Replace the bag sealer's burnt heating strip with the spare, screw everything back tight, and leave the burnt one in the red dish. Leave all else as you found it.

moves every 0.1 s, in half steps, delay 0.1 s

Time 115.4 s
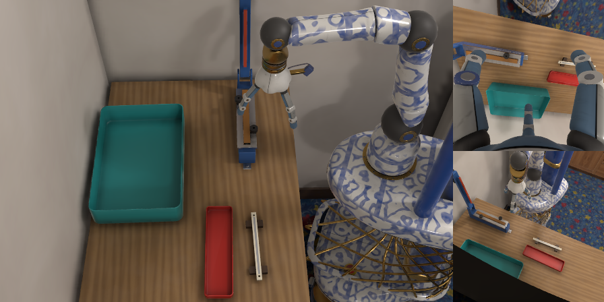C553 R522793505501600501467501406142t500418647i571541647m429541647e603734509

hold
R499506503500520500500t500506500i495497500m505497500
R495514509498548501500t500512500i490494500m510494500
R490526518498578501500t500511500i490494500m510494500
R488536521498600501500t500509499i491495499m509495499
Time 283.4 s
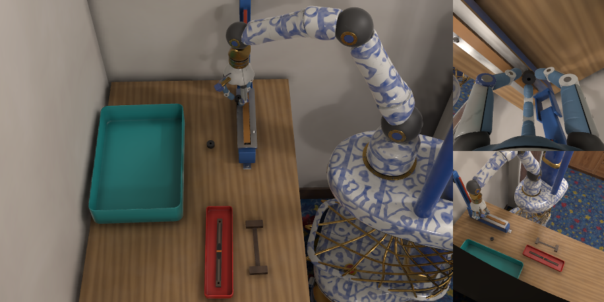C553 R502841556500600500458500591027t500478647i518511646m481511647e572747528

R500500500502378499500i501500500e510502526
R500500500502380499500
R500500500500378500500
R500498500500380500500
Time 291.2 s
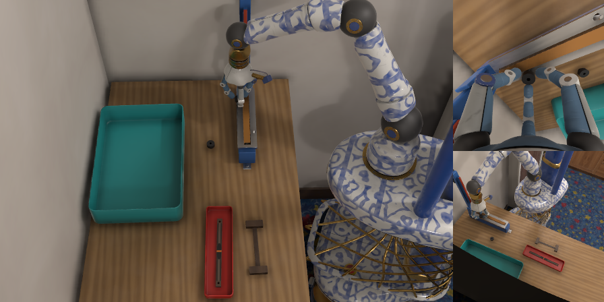C553 R502841556500600500419500441029t500477646i520511647m480511647e575748538

Rt500505500i495497500m505497500
R500500500500502500500t500506500i494497500m505497500
R503500501500514500500t500506499i499500499m501500499
R502500499500532500500t500504498i494497497m507496497
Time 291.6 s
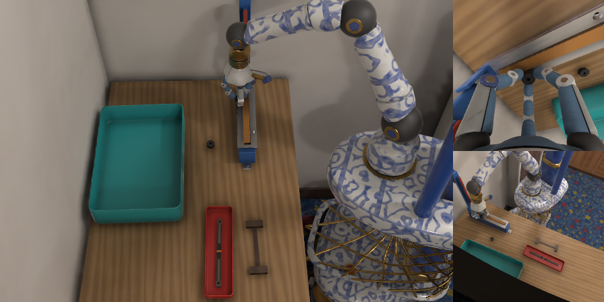C553 R502841556500600500418500442021t500482647i516509648m484509648e575748538

R500500500500564500500t500509495i486492492m514491492
R500500500500594500500t500513493i479488488m521486488
R500498500500612500500t500514493i479489488m521487487
R500498500498616501500i478491488m519486488
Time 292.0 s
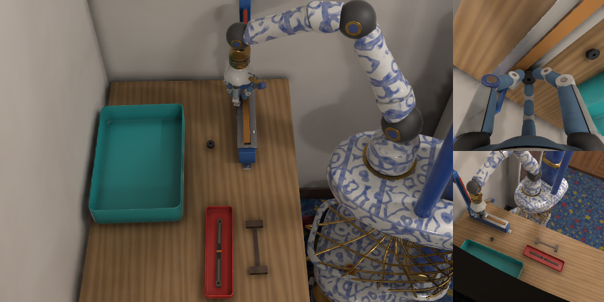C553 R502841556500600500402500481018t500484646i516507647m485510647e575748535

R500498500498616501500
R501498502500616500500i479492488
R501498502500614500500
R501498502500614500500
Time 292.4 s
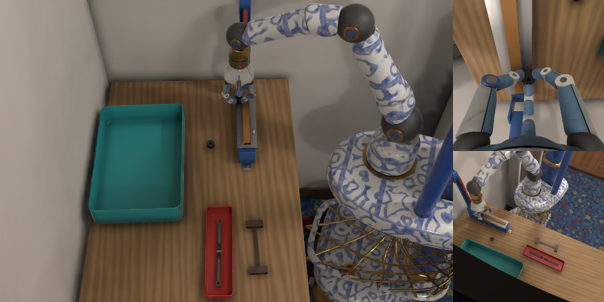C553 R502841556500600500420500560018t500484646i515507647m485509647e573747531

R503498501498616501500
R503498501498616501500
R503498501500616500500i478494488
R501498502499616498500
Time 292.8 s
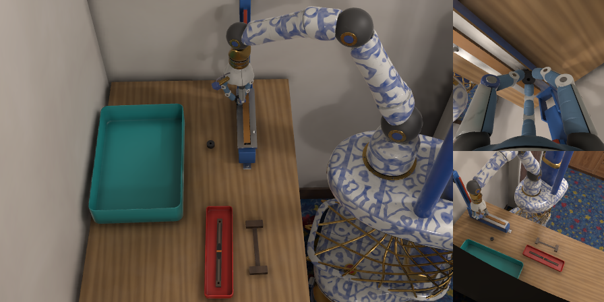C553 R502841556500600500489500599018t500484646i516506647m486510647e572747527

R501498502500616500500t500514493i476495488m517485488
R501498502500616500500
R500498500500614500500i476496487m515483488
R500498500498610501500i476496488m513481489
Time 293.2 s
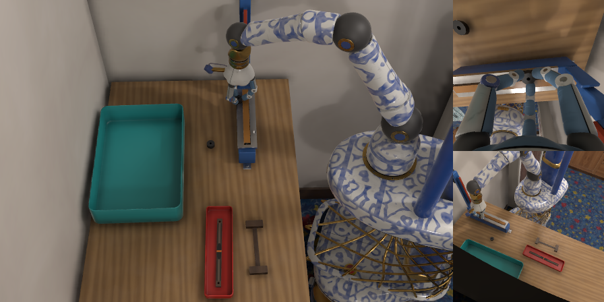C553 R502841556500600500566500575018t500483646i516506647m488512646e570747523

R501498502500586500500
R500500500500474500500i476497488m511479489
hold
hold
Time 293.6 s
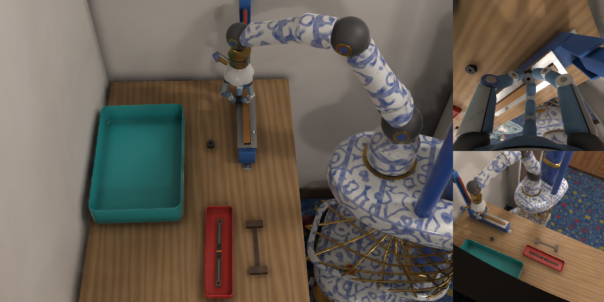C553 R502841556500600500591500542018t500483647i515507647m488511646e569747521

Ri480494489m515482488
hold
Rt500510495i487495494m511490493
Rt500502499i497499499m503497499
R500500496502496499500t500499500i501500500m499500500
R500500496502484499500t500499500i501501500m499500500
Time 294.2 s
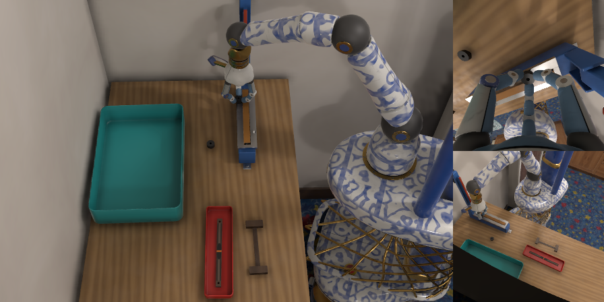C553 R502841556500600500584500554019t500482647i513510647m486510647e569747522

R501500497500466500500t500498500m498500500
R502500499500444500500t500497500i501501499m497500500
R500498500500426500500t500497500i502501499m497501500
R499498498500416500500i502500499
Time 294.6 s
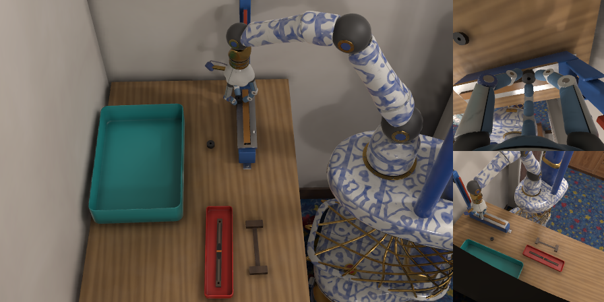C553 R502841556500600501564499577025t500479647i516513647m483511647e570747522

R500498500500414500500
R500500500500414500500i501500500m499501500
R500500500500426500500i502499501m499500500
R500500500499456498500
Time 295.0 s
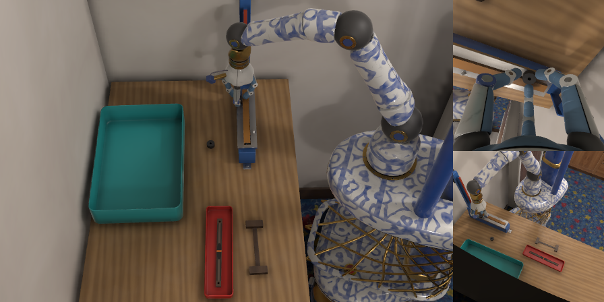C553 R502841556500600500508500600028t500478647i518512646m481512647e571747525

hold
R500500500500498500500
hold
hold
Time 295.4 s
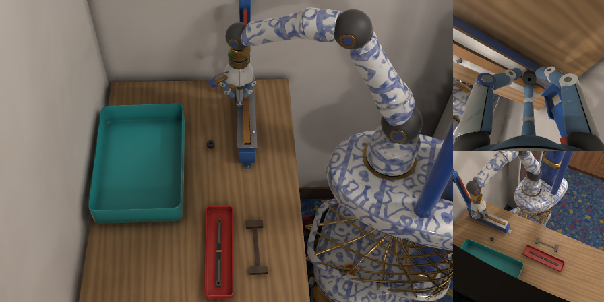C553 R502841556500600500496500600029t500478647i519512647m481511647e571747526

R501500502t500504500i496497500m504497500
R499500503t500505500i495497500m505497500
Rt500505500i495497500m505497500
Rt500505500i499500499m503498499
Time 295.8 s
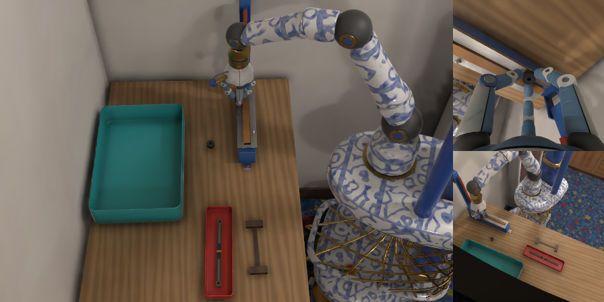C553 R502841556500600500496500600023t500481647i517510647m483510647e571747526

Rt500504498i494497497m506497497
R500500500500504500500t500509495i487493493m513493493
R501498502500522500500t500514492i480489489m520489488
R500498500500540500500t500514492i480489488m520488487
R500498500500550500500t500514493m519488488
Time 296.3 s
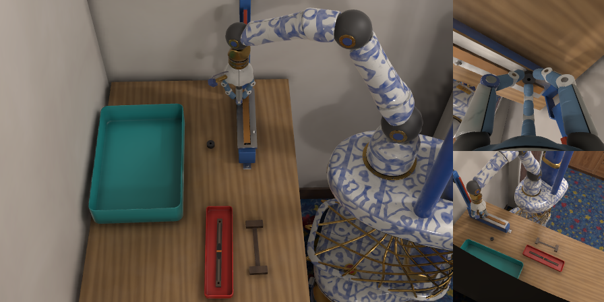C553 R502841556500600500502500600018t500483646i516508646m485509647e571747526

R500498500500552500500i479493488
R500498500500552500500i477495489m517485489
R500498500500550500500i477496489m515484489
R501498502500538500500i476497489m514482489
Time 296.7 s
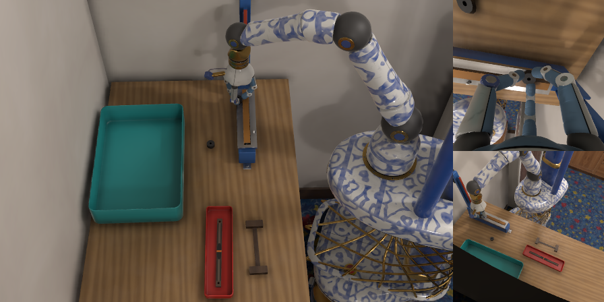C553 R502841556501600500537500593018t500484646i518505646m488512646e570747524

R498498501500526500500m512480489
R500500500500500500500i475498488m511478489
hold
R500500500500494500500i474500488m510477489
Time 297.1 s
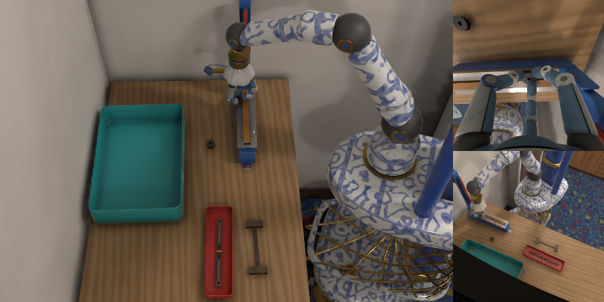C553 R502841556501600500552500585018t500484646i518505646m489514646e570747523

hold
Rt501514493i474500488m510476489
Rt501513494i478495489m511480490
Rt500506497i490498496m506493496
Rt500500499i500499500m500501500
Rt500499500i501500500m499500500
